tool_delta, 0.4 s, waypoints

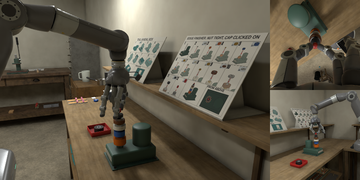R -72 285 890, 0 100 0, -37 0 -93, 12, tips 0 -18 175, 30 95 177, 0 17 177, -30 94 176. Camera 543, 0 23 97, 100 0 0

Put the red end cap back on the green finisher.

R500500502500500500488t500510496i500500500m500484494r500500500
